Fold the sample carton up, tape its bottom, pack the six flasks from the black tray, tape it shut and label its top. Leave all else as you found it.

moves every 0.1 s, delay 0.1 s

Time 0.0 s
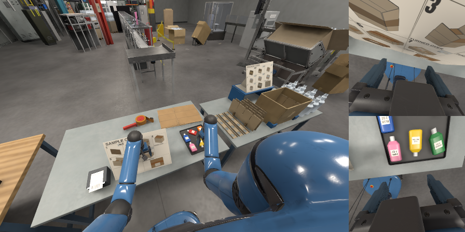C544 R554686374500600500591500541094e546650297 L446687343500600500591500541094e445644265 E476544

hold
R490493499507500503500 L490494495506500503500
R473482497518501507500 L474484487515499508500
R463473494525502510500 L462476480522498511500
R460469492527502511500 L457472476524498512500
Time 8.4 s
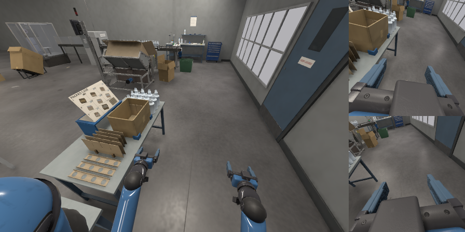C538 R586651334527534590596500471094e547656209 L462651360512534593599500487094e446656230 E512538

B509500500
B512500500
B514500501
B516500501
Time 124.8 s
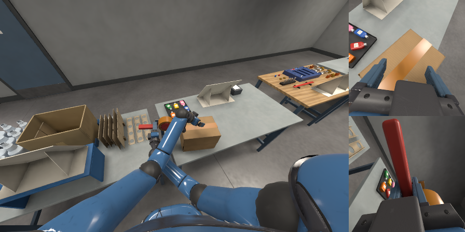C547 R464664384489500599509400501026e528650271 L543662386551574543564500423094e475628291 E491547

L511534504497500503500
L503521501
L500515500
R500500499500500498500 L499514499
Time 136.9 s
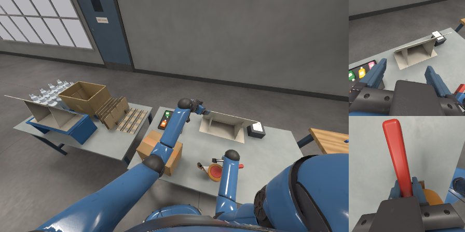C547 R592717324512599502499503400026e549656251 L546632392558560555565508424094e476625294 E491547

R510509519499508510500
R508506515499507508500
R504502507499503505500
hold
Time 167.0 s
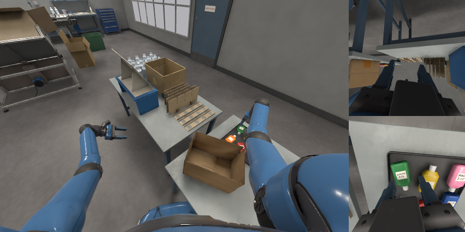C547 R632676385499600500580501440056e590613317 L412675371577557529475486596056e409630288 E491547

hold
R501500501
R500500502
hold
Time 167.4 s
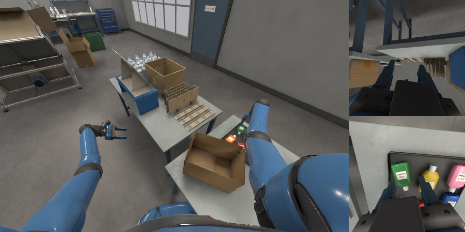C547 R632676385499600500580501440056e591612317 L412675371577557529475486596056e409630288 E491547

hold
hold
R496499502500498500500
R492501504
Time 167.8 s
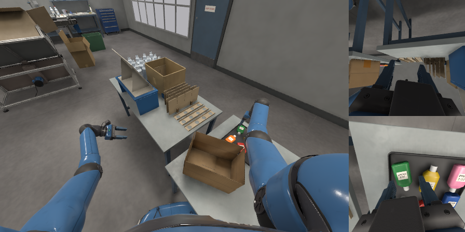C547 R631676386499600500580501441056e590612317 L412675371577557529475486596056e409630288 E491547

R494510503500499499500
R498520501
R500524500
R500522500
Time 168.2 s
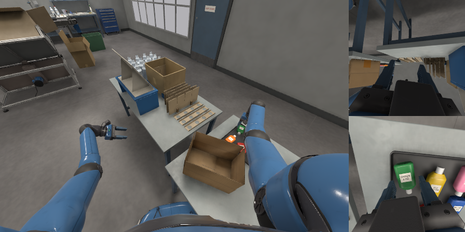C547 R630683386500600500581500441056e590611319 L412675371577557529475486596056e409630288 E491547

R500513500
hold
hold
hold
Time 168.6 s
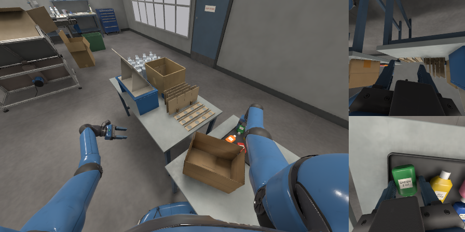C547 R630687386500600500581500441056e590609319 L412675371577557529475486596056e409630288 E491547

R500500500500500500460
R500500500500500500460
R500500500500500500460
hold
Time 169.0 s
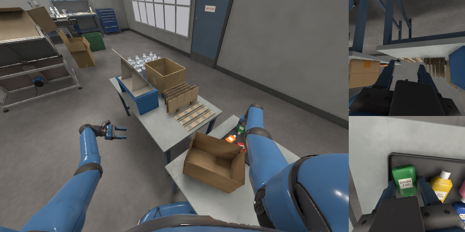C547 R630687386500600500581500441046e590609320 L412675371577557529475486596056e409630288 E491547

R500499500500500500460
R500499500500500500490
R500496500500500500490
R500479500500500500490
R500463500
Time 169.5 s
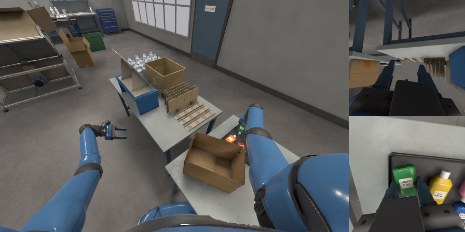C547 R630685386500600500581500441045e590611319 L412675371577557529475486596056e409630288 E491547

R500472498
R500490498
R500499499
hold
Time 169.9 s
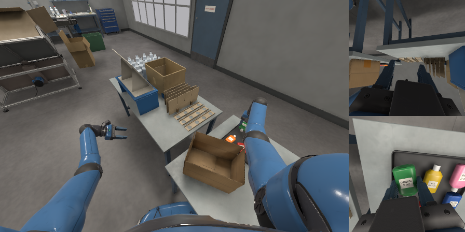C547 R630676386500600500581500441045e589613318 L412675371577557529475486596056e409630288 E491547

hold
hold
hold
hold
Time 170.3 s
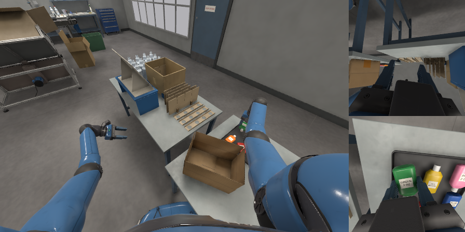C547 R630676386500600500581500441045e589613318 L412675371577557529475486596056e409630288 E491547

hold
R500498500 L500497500
R500493500e500493500 L500492500e500493500
R500487500e500486500 L500487499e500486500
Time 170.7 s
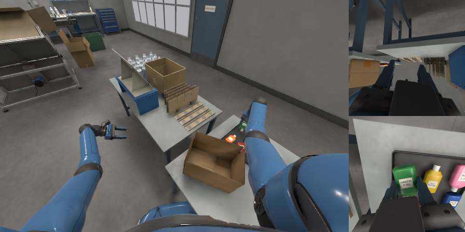C547 R630675386500600500581500441045e589613317 L412675371577557528475486596056e409630288 E491547

R500482500e500481500 L500483499e500481500
R500479499e500481500 L500480499e500480500
R500475499e500480499 L500475500e500480500
R500474500e500480499 L500474500e500480499
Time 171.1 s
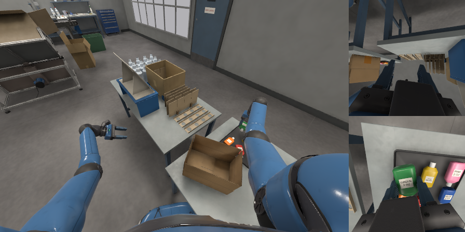C547 R630674386500600500581500441045e589613318 L412674371577557529475486596056e409630288 E491547

R500477500e500480500 L500477500e500480500
R499480500e500480500 L500480500e500480500
R499482499e500480500 L500481499e500480500
R500481499e500479500 L500481499e500479500
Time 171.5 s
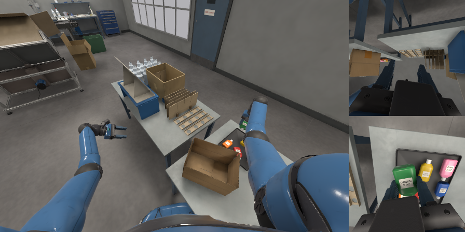C547 R630674386500600500581500441045e589613318 L412674371577557529475486596056e409630288 E491547

R500479499e501479500 L500479500e500479500
R500478500e501479500 L500478500e500480500
R500479500e500480500 L500479500e500480500
R500479500e500480500 L500480500e500480500
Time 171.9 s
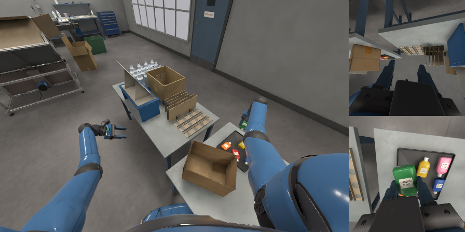C547 R630674386500600500581500441045e589613318 L412674371577557529475486596056e409630288 E491547

R500481500e500480500 L500481500e500480500
R500480500e500480500 L500480499e500480500
R500479499e500480500 L500479499e500480500
R500479499e500480500 L500479500e500479500
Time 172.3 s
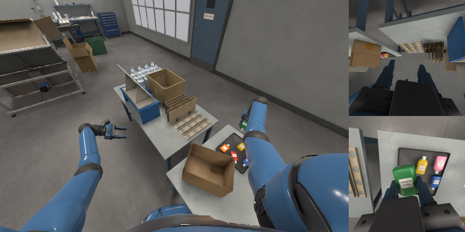C547 R630674386500600500581500441045e589613318 L412674371577557529475486596056e409630287 E491547

R500480499e500480500 L500479500e500480500
R500480500e500480500 L500480500e500480500
R500480500e500480500 L500480499e500480500
R500480500e500479500 L500480500e500480500
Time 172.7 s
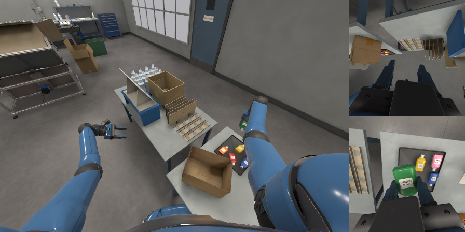C547 R630674386500600500581500441045e589613318 L412674371577557529475486596056e409630288 E491547

R500480500e500480500 L500480500e500480500
R500481500e500480500 L500482500e500480500
R500485500e500480500 L500486499e500480501
R500491500e500485500 L500490499e500484501
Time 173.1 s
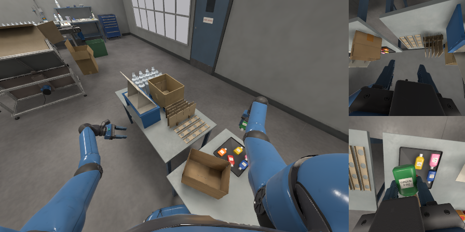C547 R630675386500600500581500441045e589613318 L412675371577557528475486596056e409630288 E491547

R500496500
hold
hold
hold
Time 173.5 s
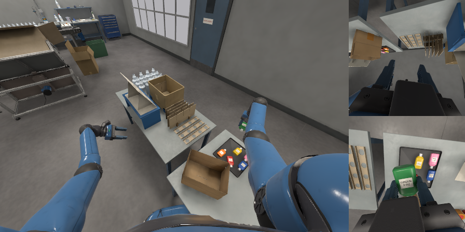C547 R630676386500600500581500441045e589612318 L412676371577557529475486596056e409630288 E491547

L500499500
R499499498
R490501492501499500500
R478503484502498499500
R469504477503497499500
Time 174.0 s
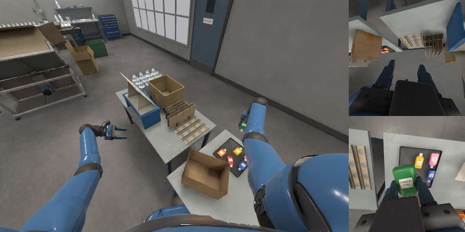C547 R627676384500600501582500442045e585622313 L412675371577557529475486596056e409630288 E491547

R464505472503497499500
R459506468503497498500
R455507465503497498500
R452508464504497498500
